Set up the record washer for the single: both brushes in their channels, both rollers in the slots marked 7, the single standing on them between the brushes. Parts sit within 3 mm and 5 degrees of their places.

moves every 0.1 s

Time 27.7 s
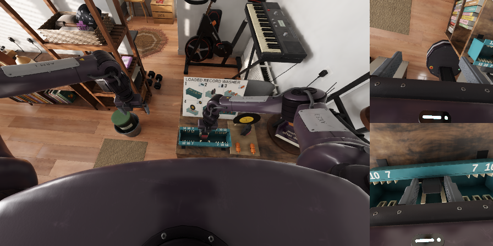C563 R532691331500600501600500496047e586578303 L435643337500600500600500505110e388545287

R500494499
R501486499
R502473499500501500500e506485503
R507465499500503500490
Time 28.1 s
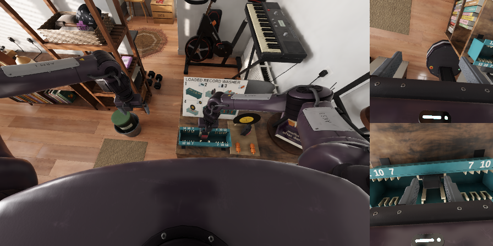C563 R532685331500600501600500495047e589574303 L435643337500600500600500505110e388545287

R524469501500505500500
R543480502500507500500
R554490504500509500500
R558497505499510500500
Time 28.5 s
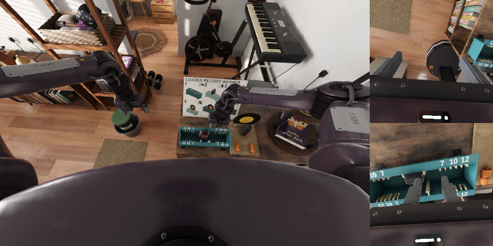C563 R548675333500600501599500485037e602567297 L435643337500600500600500505110e388545287

R559499504499510500500
R558500504500511500500
R557500504500511500500e519491481
R557499504500510500500
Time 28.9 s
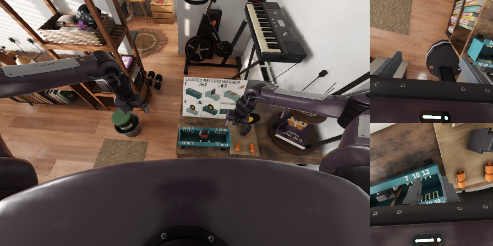C563 R574675335500600500595500469037e612563286 L435643337500600500600500505110e388545287

R557499505500510500500
R556500505500509500500
R550501504500507500500
R542503503500505500500
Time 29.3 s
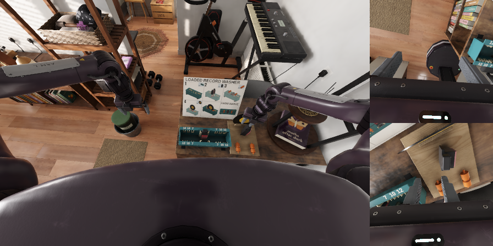C563 R597676337499600500590501457037e617562280 L435643337500600500600500505110e387545288

R526507502
R511509500
R503505499501500499500
R500501499
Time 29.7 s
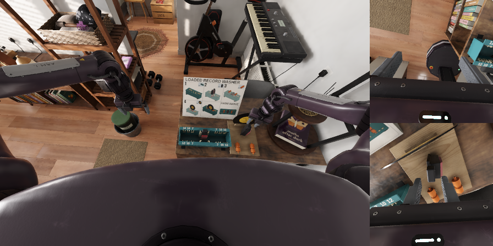C563 R605679338500600500589500455037e617563279 L435643337500600500600500505110e387545287

hold
hold
hold
hold
R498499499
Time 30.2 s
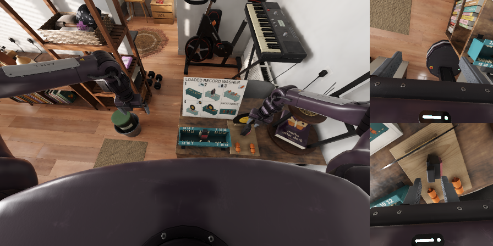C563 R605679338500600501589500455037e617563279 L435643337500600500600500505110e388545288

R497498499
hold
hold
R500499499
hold
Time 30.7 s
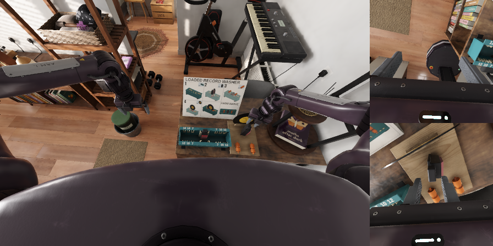C563 R605679338500600501589500455037e617563280 L435643337500600500600500505110e388545288

R499503499
R499508499500501500500
R500514499
R501518500
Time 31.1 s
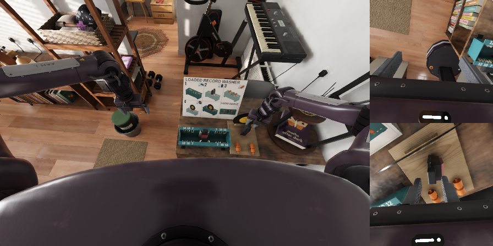C563 R605683338500600501589500454037e616565281 L435643337500600500600500505110e388545288

R500518500
R500515499
R499510498
hold
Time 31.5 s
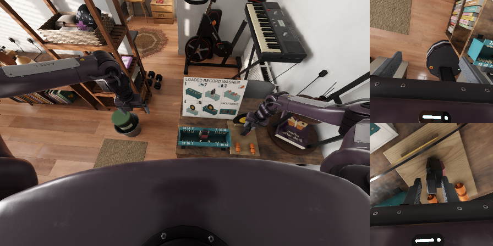C563 R605690338500600500589500454037e613569283 L435643337500600500600500505110e388545287

hold
R499499499500500500463
hold
hold
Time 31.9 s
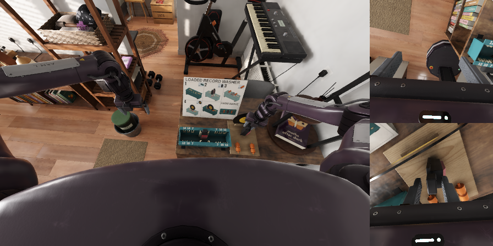C563 R605690338500600501589500454037e613569283 L435643337500600500600500505110e388545288

hold
hold
hold
hold
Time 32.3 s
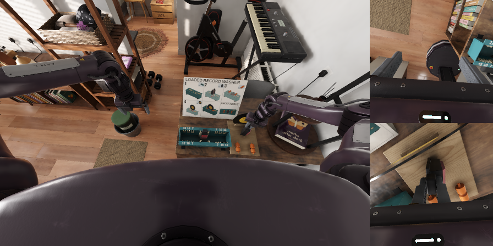C563 R605690338500600500589500454016e613569283 L435643337500600500600500505110e388545287

R500498499
hold
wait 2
R497492498
R493484497500499500500
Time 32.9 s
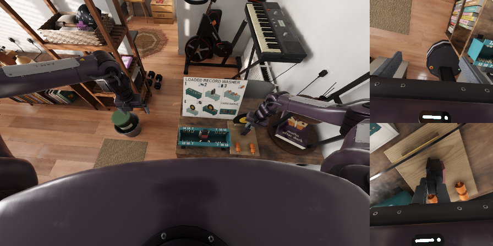C563 R604688338500600500589500454016e614568283 L435643337500600500600500505110e388545287

R486472495500491500500e506483499
R478461492500482500500e509478495
R470456489500473500500
R465458487500467500500
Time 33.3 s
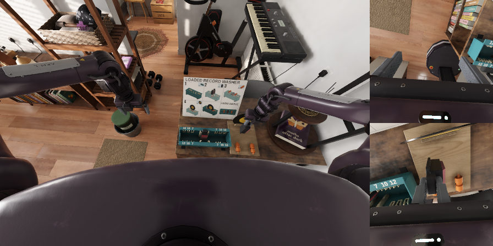C563 R594672335500600501599500484016e618560279 L435643337500600500600500505110e388545287

R464464487499465499500
R464470488499464499500
R462476488499464500500
R461481487500464500500
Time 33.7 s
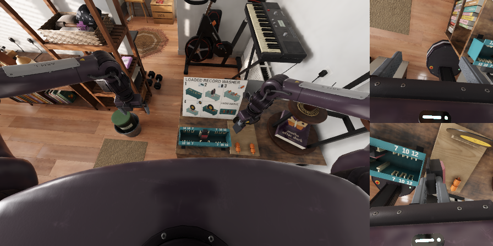C563 R578659330500600500592500538016e619555278 L435643337500600500600500505110e388545288

R460486487500464500500
R459490486499464500500e489494519
R457493486500464500500
R455496485500465500500
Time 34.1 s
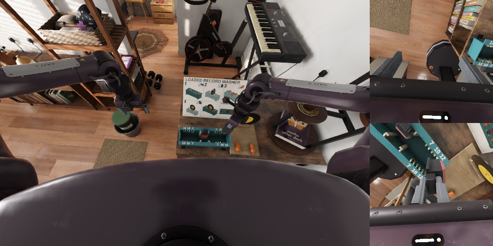C563 R560656324501600501558499581016e615553285 L435643337500600500600500505110e388545288

R452499483499465500500
R449501483500465501500
R450503484500470501500
R454505484500477500500
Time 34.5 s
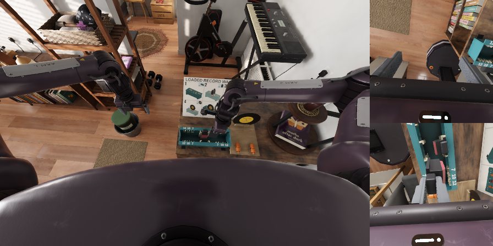C563 R541656318500600500518500598016e604555297 L435643337500600500600500505110e388545288

R468507489500486500500e472504521
R482507493
R493504497500499501500
hold
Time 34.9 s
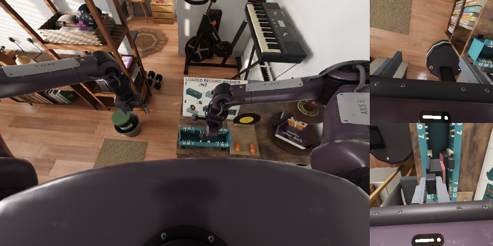C563 R531659315500600500504500600016e596557303 L435643337500600500600500505110e388545287

hold
hold
hold
hold
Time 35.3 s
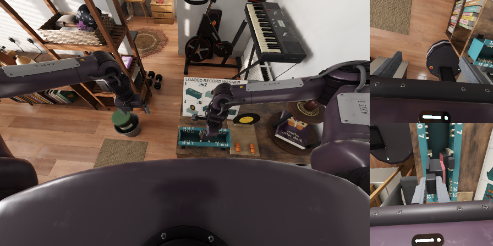C563 R531659315500600500505500600016e596557303 L435643337500600500600500505110e388545288

hold
R501499499
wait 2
R501500499
hold
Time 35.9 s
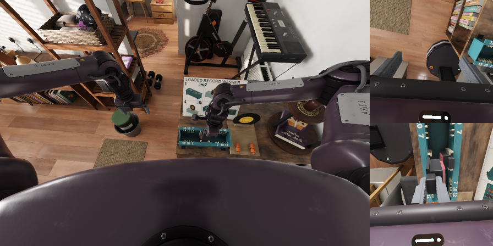C563 R531659315500600500505500600016e596557303 L435643337500600500600500505110e388545288

R501503498
R501510498
R501516499
R500518499
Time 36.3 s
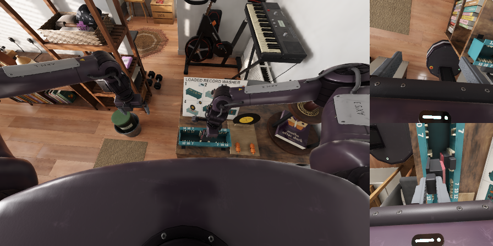C563 R531663315500600500505500600016e596559303 L435643337500600500600500505110e388545288

R500515499
R500510499
R501508499
R501507499
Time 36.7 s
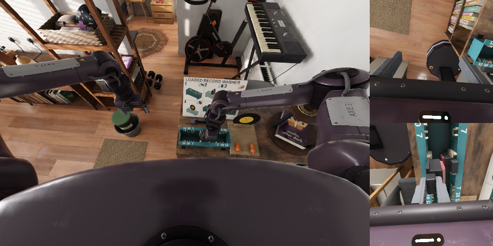C563 R531669315500600500505500600016e594562303 L435643337500600500600500505110e388545287

R500504499
R500501499
hold
hold
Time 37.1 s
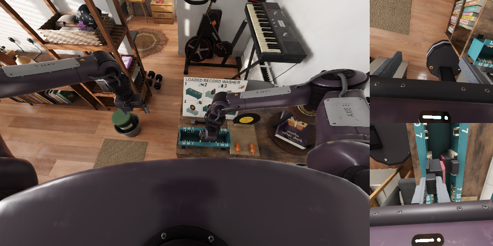C563 R531671315500600500505500600016e594563303 L435643337500600500600500505110e388545287

R501505499
R501513499
R500522499
R500529499
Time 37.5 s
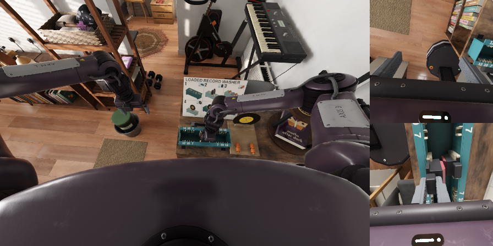C563 R531678315500600500505500600016e593566304 L435643337500600500600500505110e388545288

R501531499
R501529499
R500521499
R500513499
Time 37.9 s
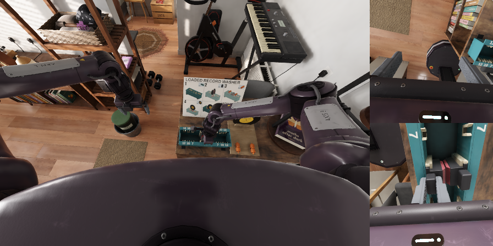C563 R531689315500600500505500600016e589572303 L435643337500600500600500505110e388545287

R501505499
R501501499
hold
hold
R500500499500500499515
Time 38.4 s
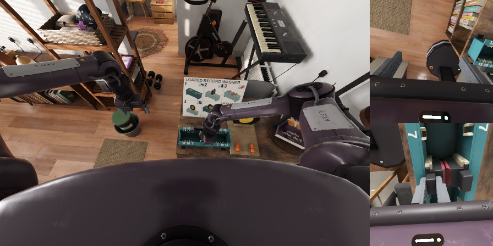C563 R532690315500600500505500600016e589573303 L435643337500600500600500505110e388545288

hold
R500500499500500500500
R501500499
hold
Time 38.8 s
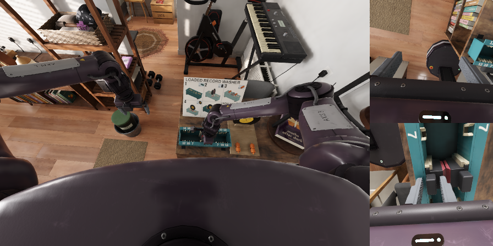C563 R532691315500600500505500600031e588573303 L435643337500600500600500505110e388545288

hold
hold
hold
R500492499
R503486499500501500500
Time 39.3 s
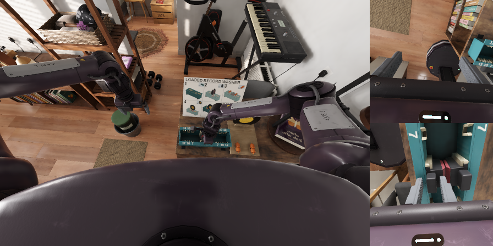C563 R532688315500600500505500600031e589573303 L435643337500600500600500505110e388545287

R520489497500505500500
R540495495500512500518
R554498494500521500500
R560499493500528500500
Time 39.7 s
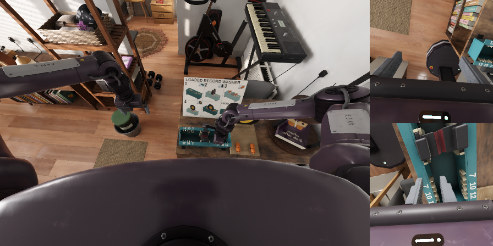C563 R547686314501600500523500597031e602569296 L435643337500600500600500505110e388545287

R560500493500533500500e537490467
R557500494501536500500e531490468
R553501495501536500500
R551503495500535500500
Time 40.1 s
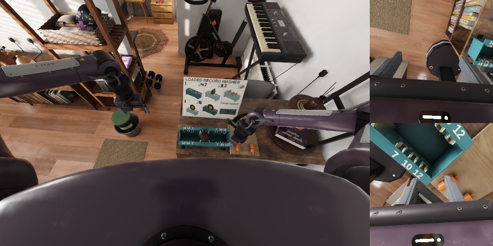C563 R571686311500600500569500573049e616564281 L435643337500600500600500505110e388545288

R551506494500536500500
R552510494500536500500
R554514494500535500500
R555518494500533500500
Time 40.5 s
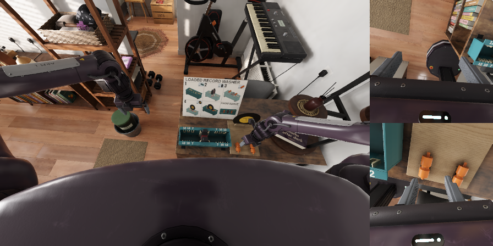C563 R598692309500600500598500520049e622563270 L435643337500600500600500505110e388545288

R551521494501528500500
R543521495501521499500
R530516496500512499500
R517509498
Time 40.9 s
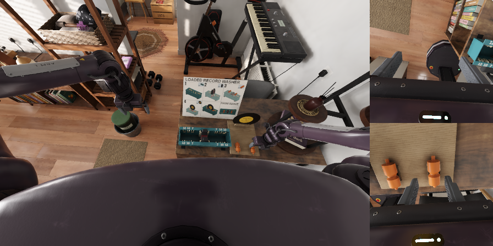C563 R614700307500600500600500493049e622566268 L435643337500600500600500505110e387545288

R507504499
hold
hold
hold
hold
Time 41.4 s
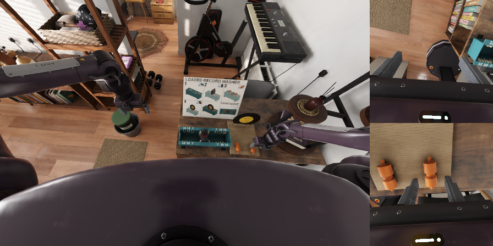C563 R615701307500600500600500494049e622567268 L435643337500600500600500505110e388545288

hold
hold
R498498499
hold
R499499499
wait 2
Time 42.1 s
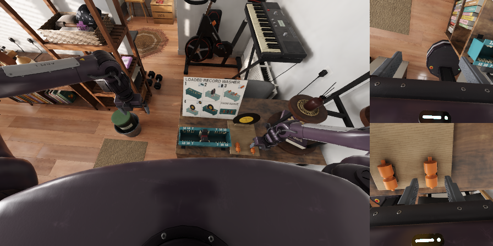C563 R615701307500600500600500494049e622567268 L435643337500600500600500505110e388545288

R499505499500501500500
R499512499e493508511
R499517500500501500500
R500518500
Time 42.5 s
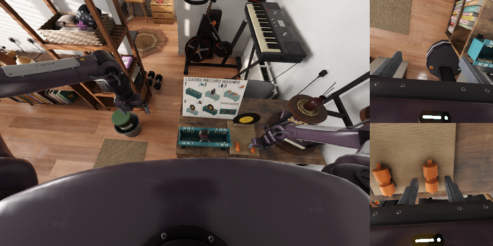C563 R615707308500600500600500492049e620570271 L435643337500600500600500505110e388545288

R499517499
R499513499
hold
R499501499
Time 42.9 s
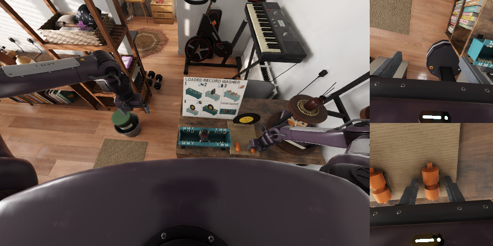C563 R615712307500600500600500492049e617574273 L435643337500600500600500505110e388545288

R500499499
R500499499501500500460
R500499499501500500460
R499499499500500500460
